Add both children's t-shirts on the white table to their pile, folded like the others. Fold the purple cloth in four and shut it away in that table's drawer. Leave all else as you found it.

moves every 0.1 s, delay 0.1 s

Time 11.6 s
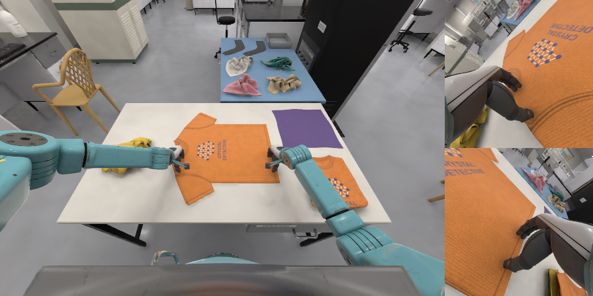C551 R556655356500600501499499600065t515507624i521587626m504586625e578602263 L451655355500600500501500400057t515488625i521415626m504416625e405562297 E500552

Rt501500500 L499504500t500498500m500503500
hold
Rt501502500m500499500 Li500502500m500502500
Rt500506500i500496500m500495500 Lt501488498i500508499m500505499
L499503499t502476496i500516498m500509499
Ri500496500m500495500 Lt503465490i499523495m500514497
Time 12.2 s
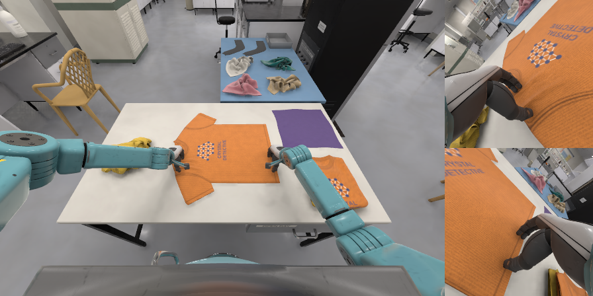C551 R556655356500600501499499600064t515507624i521586626m504586625e578602263 L451655355500600500501500400051t515486624i521419626m504420625e405562297 E500552

R500504499t500505500i500496500m500495500 Lt502470490i499522495m500514497
Rt500505500i500495500m500495500 L500503500t502479492i499517495m500513498
Li500512497m500510499
Rt500505500i500495500m500496500 L500502500t501489496i500512496m500508499
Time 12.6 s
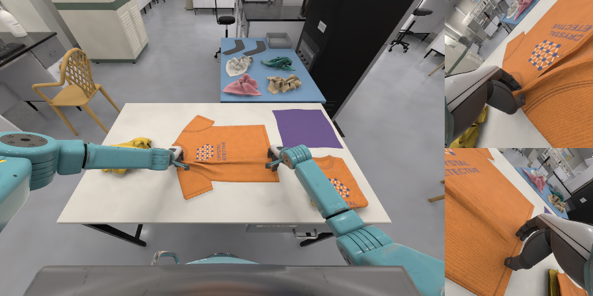C551 R556655356500600501499499600054t515511624i521581626m504580625e578602262 L451656355500600500501500400002t517455617i520439622m504436622e405562296 E500552

R500503499i500495500m500496500 Lt501487495i500514496m500507499
Rt500504500i500495500m500496500 L500503500t501485494i500515495m500507498
R500504500t500504500i500495500m500496500 Li500516494m500508498
Rt500504500i500494500m500496500 L500504500t501483493i500517494m500508498
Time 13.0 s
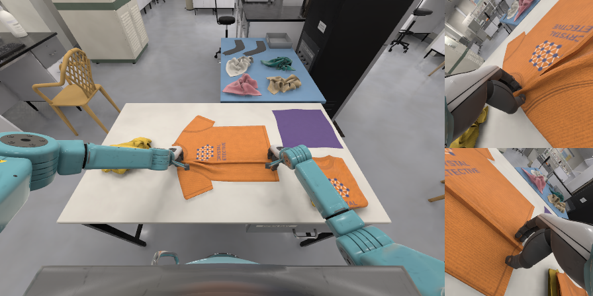C551 R556655356500600501499499600046t515515624i521576626m504575625e578602263 L451656355500600501501501400000t518455618i520440623m504440623e405562296 E500552

Rt500505500i500494500m500496500 Li499518493m501509497
Ri500494500m500496500 Lt501482492
Rt500505500i500494499m500496500 L500504499t501481491i499519492m501509496
Ri500494499m500496500 L499503500
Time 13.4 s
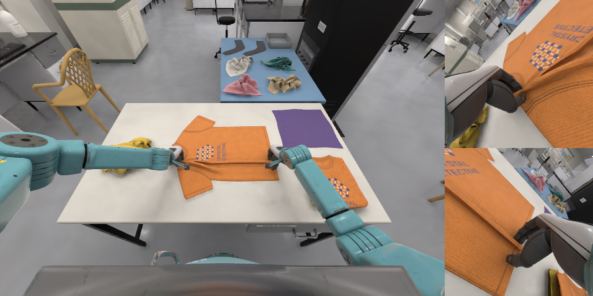C551 R556655357500600501499499600037t515518624i521570626m504571625e578602263 L451656355500600501501501400000t518455619i521440624m505442624e405562297 E500552

Rt500505500i500494500m500496501 Li499520492
Rm500496500 Lm500509496
Rt501505500i500496500m500496500
Rt501505500i500494500m500495500 Lt500480490m500510496
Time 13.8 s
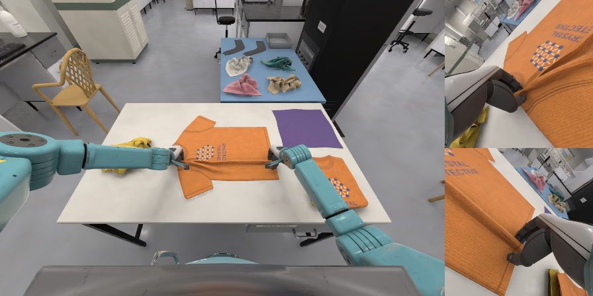C551 R556655356500600501499499600028t515522624i521564626m504566625e578602263 L451656355500600501501501400000t519455620i522440624m505442624e405562297 E500552

Rt500505500
Rt500505500i500495500m500496500 Li499520492
R501504499t500506500i500494500m500496500
Rt500506500i500494500m500496500 Li498521492
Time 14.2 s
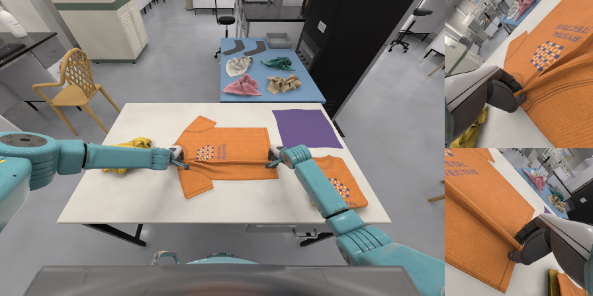C551 R556655356500600501499499600019t515526624i521559626m504561625e578602263 L451656355500600501501501400000t519455620i522440624m505443624e405562297 E500552

Rt500506500i500494500m500496501 Lt500479490
Rt500506500i500493499m500496500 L500503499i498521491m500510496
R500504499t500507500i500493498m500495500
Rt500507500i500493498m500495500 L499504499t502478489i500522490m500510495
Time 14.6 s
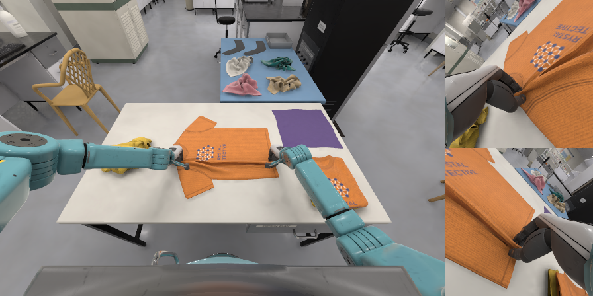C551 R556655356500600501499499600009t515531625i521553626m504556626e578602263 L451656355500600501501501400000t518455620i520440625m504443624e405562296 E500552

Rt500507500m500495500 Lt500477489m501511495
Rt500503499m500495500
Rt500506498i499497499m500498499 Li495521491
Rt502521493i498488495m500494496 L501503499
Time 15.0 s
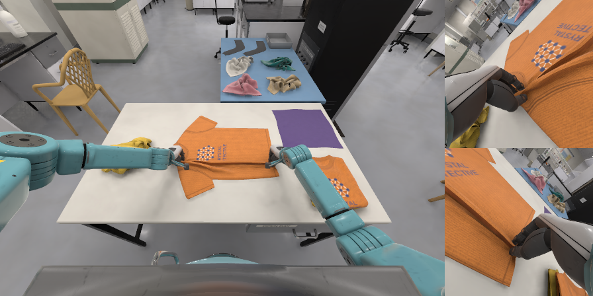C551 R556655356500600501499499600002t515534626i522550626m504551626e578602263 L451656355500600501501501400000t520456621i526441625m505443625e405562296 E500552

Rt504533487i497481491m501490495 Lt499476488
Rt505539481i496476487m501488493 Lm499512494
Li489518492
L500504500t498475487
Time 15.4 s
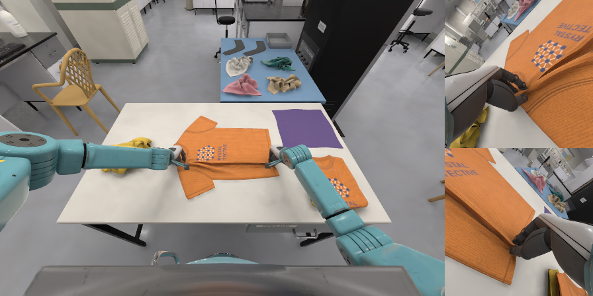C551 R556655356500600501499499600000t515536625i522550625m506551626e578602263 L451656355500600501501501400000t521457622i531443625m505443625e405562296 E500552

Li490520491
R500503500 Lt501475487i494522490
hold
R500504500
